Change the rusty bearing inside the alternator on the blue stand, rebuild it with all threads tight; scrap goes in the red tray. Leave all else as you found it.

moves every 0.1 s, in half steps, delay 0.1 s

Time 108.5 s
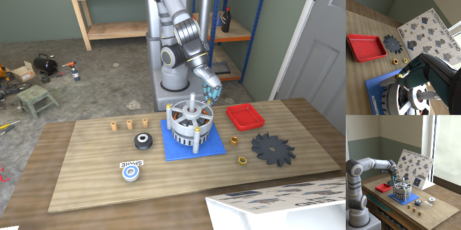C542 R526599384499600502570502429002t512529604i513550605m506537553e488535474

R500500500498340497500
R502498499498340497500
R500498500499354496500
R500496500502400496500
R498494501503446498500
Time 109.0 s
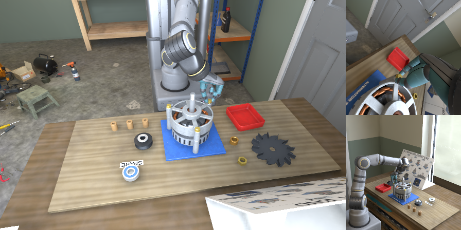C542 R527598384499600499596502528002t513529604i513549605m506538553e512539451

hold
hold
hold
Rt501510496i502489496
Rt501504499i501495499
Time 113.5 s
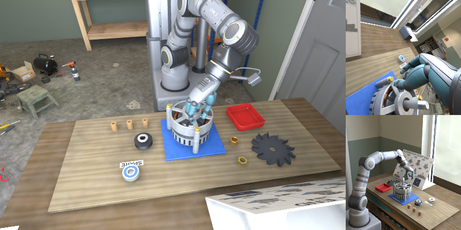C542 R514591354500600501412500453012t512522605i513557606m505536562e514541444

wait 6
R500498500
hold
hold
hold
R498510501500520500500
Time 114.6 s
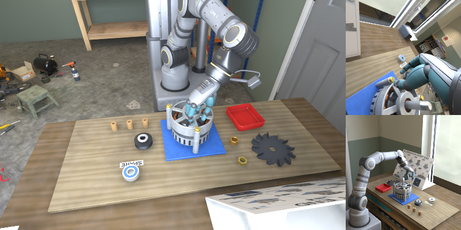C542 R514592354500600501411500454012t512522605i513557606m505536562e514542443

R500520500499540498500
R500528500500558500500
R499530498500560500500
R499530498500544500500
R497526500
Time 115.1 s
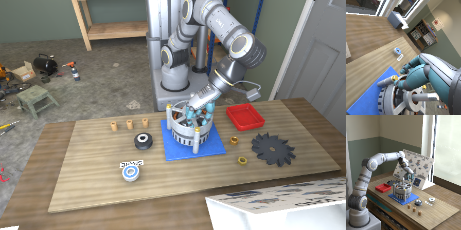C542 R514596354500600501402500482012t512522605i513557606m505536562e518546438

R498518501
R498510501
hold
hold
hold
R499500498500506500500t500503500i500496500
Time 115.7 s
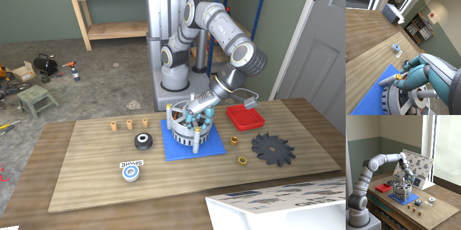C542 R514599354500600500401500488012t512522605i513557606m505536562e519548435

R499498498498510501500t500505500i500494500
Rt500505500i500494500
Rt500505500i501494500
R497500500500498500500t500505500i501494500
R497500500500492500500t500505500i500498500
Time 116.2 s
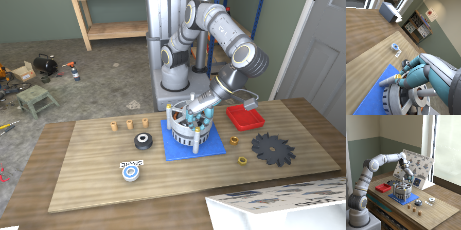C542 R514599354500600500400500492004t513527605i513551606m505536562e520549434

R500500500500486500500t501503499i501495498
R500500500500474500500t501507497i501491496m500500499
R500500500502436499500t501512496i502486495m500500497
R499500498502394499500t501512496
R499498498502360499500m500500497
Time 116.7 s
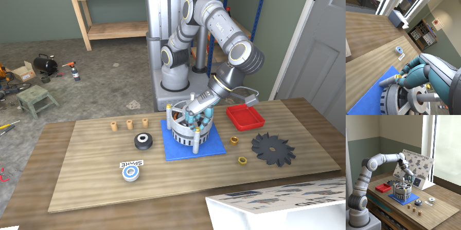C542 R514599353500600500404500471002t513528604i513549605m505537560e518546438

R499498498500348500500m500500497
R499498498499352498500
R500498500499362498500m500500497
R499498498499372498500
R500498497497380500500
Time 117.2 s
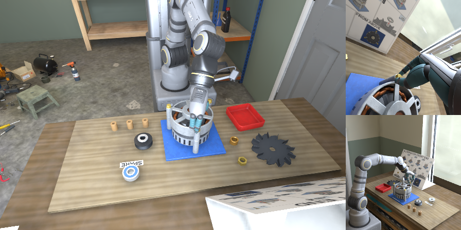C542 R514599353500600502473502404002t513529604i513549606m505537556e505536454

R500498497497382500500m500500498
R502498499499378498500
R500498500500368497500
R500500500499358496500m500501498
R500500500499348496500
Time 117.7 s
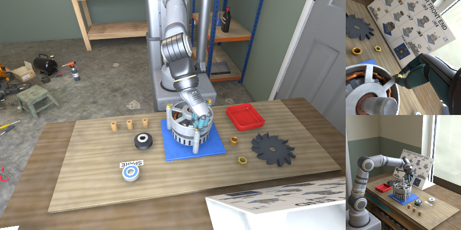C542 R514599353498600501555502416002t513529604i513550606m506537554e500537452

R500500500501342494500
R500500500502338496500
R500500500502360496500
R498500501502408496500
R498500501503454498500
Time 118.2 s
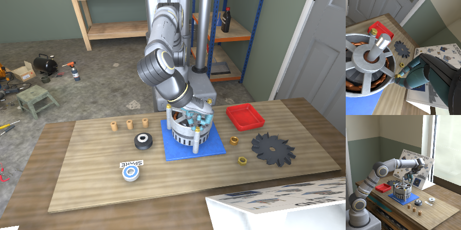C542 R514599353499600499600501505003t514528604i513548606m506538553e495549429

hold
hold
hold
R497500500500508500500t499510497i502490496
R497500500500524500500t500504499i501496499
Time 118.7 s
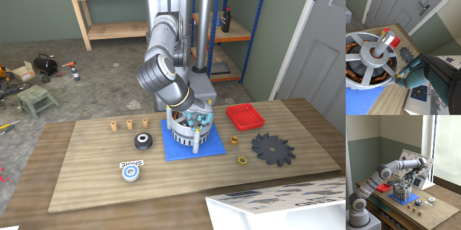C542 R514599353500600500599500517003t514528604i513549606m506538553e494554424

R497498500500564500500t500499500i500501500
R498496501500606500500
R498494501500638500500t500498500i499501500
R498492501500650500500t501498500i500502500
R498492501497650500500t501495500i499506500m500500501
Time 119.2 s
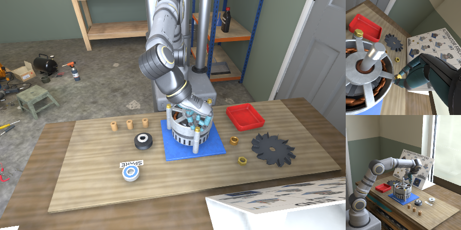C542 R514599353499600501592501460007t513525605i513551606m506538553e496545435

R500494500497648500500t501494500i500507499m500499504
R499494498497638500500t500497500i500505499m500499503
R499494498497628500500t499500500i500502500m500499506
R499494496496622501500m500500504
R500496497497622502500i500499500m500500505
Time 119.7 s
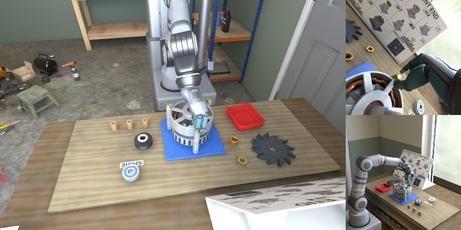C542 R514598354500600502518502402013t513521605i513558605m506537558e501536454

R500496497497626502500m500499503
R499498498497634502500m500500502
R499500498496646505500m500500502
R498502497496654505500
R499504498499656506500e583564400
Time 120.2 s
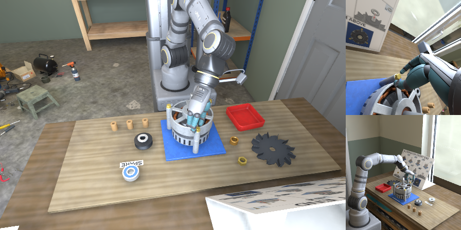C542 R514598354502600501433502426012t513522605i513557605m506536562e507537451

R500504500499624506500
R503502500501576504500
hold
hold
hold
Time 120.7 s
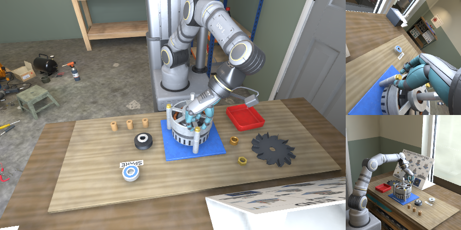C542 R514599353500600500402500482012t513522605i513557605m506536563e519547437

hold
R497500500500510500500t500504500i500496500
R497500500500518500500t500505500i500495500
R497500500500518500500t500505500i500495500
Rt500505500i500495500
R500500500500502500500t500505500i501495500
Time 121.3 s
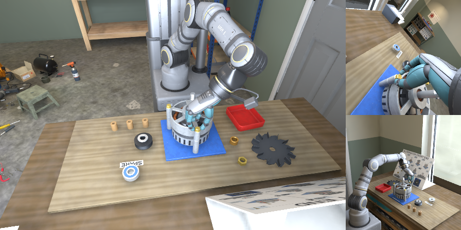C542 R514599353500600500401500489006t513526605i513552605m506536563e520549435

R500498500500494500500t500501500i501495500
R500500500500488500500t500504499i500497499
R500500500500476500500t501508497i501492497m500500498
R500500500500438500500t501513495i502488495m500500497
R497498500500394500500
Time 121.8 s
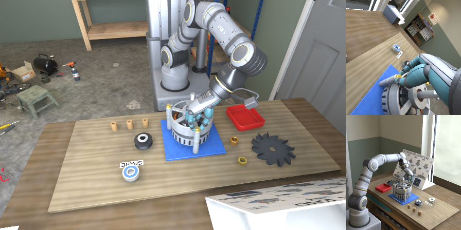C542 R514599353500600500401500485002t513528605i513550606m506536562e519548436

R497498500499360498500t501513496i502488496m500500497
R499498498499348498500m500500497
R499496498500352500500
R499496498500362500500m500500497
R500496497500372500500
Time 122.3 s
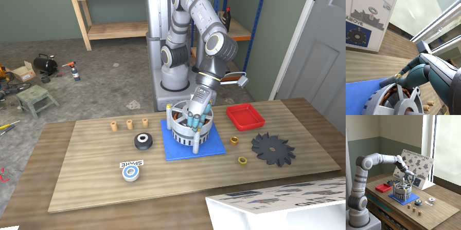C542 R514599353500600501447501415001t513529604i513549605m506537558e508537452

R500496497499378498500
R500496497498382497500i502487495m500500498
R500498497498378497500
R499500498496368498500
R499500498498358497500m500501498
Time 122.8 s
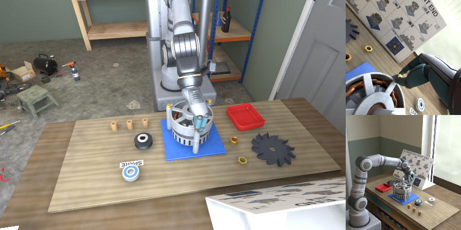C542 R514599353499600502530502404001t513530604i513550606m506537555e501536453

R500500500498348497500
R500500500498342497500
R502500499500338497500
R500500500500360497500
R500500500502408499500
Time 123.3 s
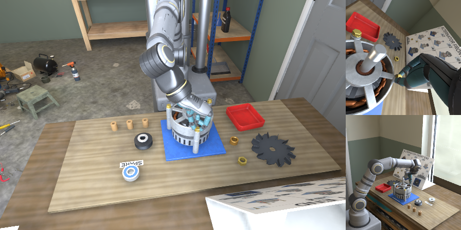C542 R514599353499600500597501477002t513529605i513549605m506538553e496545434

R498500501502454499500
hold
hold
hold
R500500500500508500500t500511497i502491497
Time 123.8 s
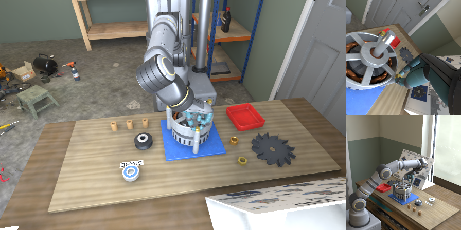C542 R514599353500600500599500517002t514528605i513549605m506538553e494555423

R500500500500524500500t500504499i501496499
R498498501500564500500t500499500i500501500
R498494501500606500500t500499500
R498492501498638501500t500498500i499502500
R498492501498650501500t501498500i500502500
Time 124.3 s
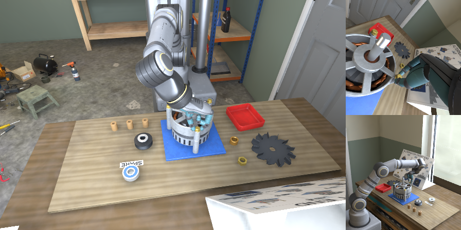C542 R514599353500600500599500490005t513527605i513550605m506538553e495548430

R498494501498652501500t501496500i500505500m500500501
R499494498498648501500t500496500i500505500m500498503
R499494498497638500500m500499506
R499494496496628501500t499499499
R498496497496622501500m499500505
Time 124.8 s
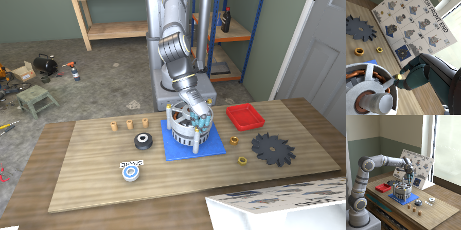C542 R514598353499600502542502409012t513522605i513556605m506536556e500537452

R500496497496620501500m499500504
R499496498496622501500
R499498498497632502500
R498500497498642504500
R498502497496652505500m500500501
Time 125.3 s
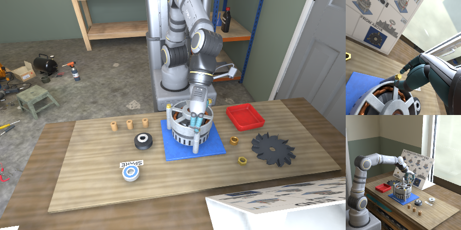C542 R514598354502600502460502408012t513522604i513557606m505536561e505536454

R499502498497656507500
R500504500499628506500
R501502502499580506500
R501502502500536503500
hold
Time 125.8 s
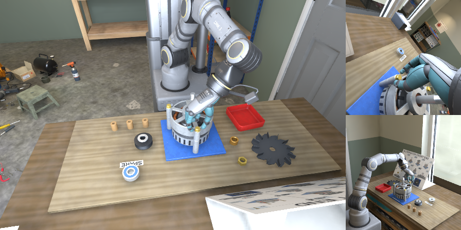C542 R514599353500600500403500477012t513522604i513557606m505536562e517546438

hold
hold
R499500498500512500500t500503500i500496500
R499500498500522500500t500504500i500495500
R499500498500524500500i500494500
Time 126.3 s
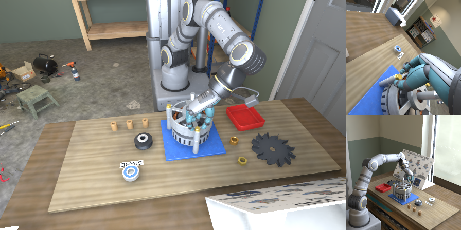C542 R514599354500600500401500484010t513523604i513555606m505536562e518547436

Rt500504500i500494500
R497498500502502499500t500503500i501494500
R497498500502492499500t500503500i500499499
R500500500500486500500t500504500
R500500500500474500500t500503499i501493498
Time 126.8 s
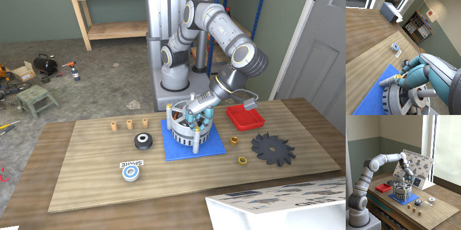C542 R514599353500600500400500490004t513527604i513550606m505536562e519549434

R500498500500436500500t500507498i501488497m500500498
R499498498502394499500t501510496i503484495m500500497
R500498500500360500500t501511496
R500498500500346500500i502487495m500500497
R500498500499352498500
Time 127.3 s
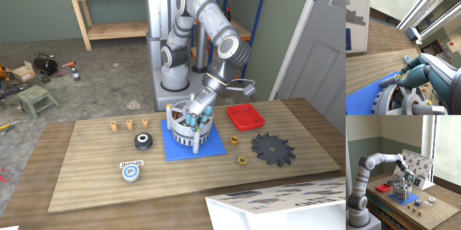C542 R514599353500600501423501436002t513528604i515548606m505536560e513541444

R500498497499362498500m500500497
R500496497499372498500
R500496497499378498500
R500496497499382498500m500500497
R500498500499378498500
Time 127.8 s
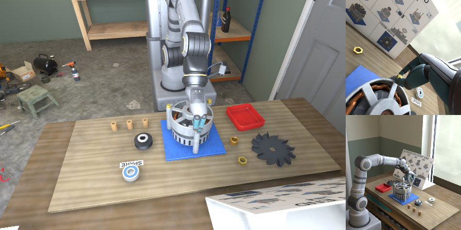C542 R514599353499600502506502400002t513528604i513549606m505536557e503536455

R500498500498370497500
R500500500499358496500m500501498
R500500500499348496500
R499500498501342494500
R499500498502338496500
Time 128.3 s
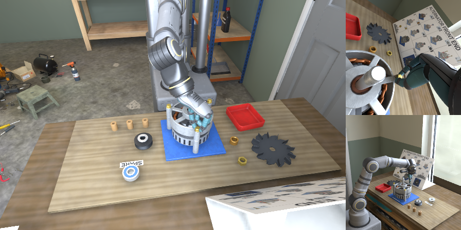C542 R514599353498600500584502446003t513528604i513548605m505538553e498539444

R497500500502360496500
R497500500502408496500
R496500501502454496500
hold
R497500500
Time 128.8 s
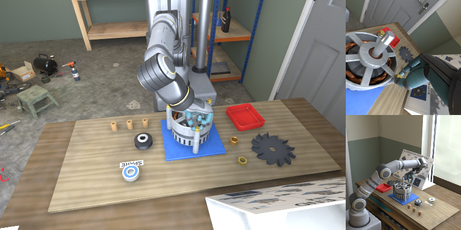C542 R514599353500600499599500516003t515527604i513548605m505538553e493554424

hold
R497500500503502500500t499509498i502490497
R497500500503508500500t499503499i500496499
R497500500501522502500t500499500i500501500
R497498500500560500500t500498500
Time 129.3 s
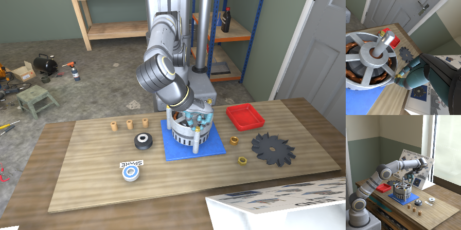C542 R514599353500600500599500515003t514527604i513549606m505538553e493554424

R498496501500602500500t500498500i500501500
R498492501500634500500t500498500i500502500
R498492501500650500500t500495500i499505499m500500501
R498492501500652500500t499495500i499507499m500498503
R500494500498648501500i500505499m500499506
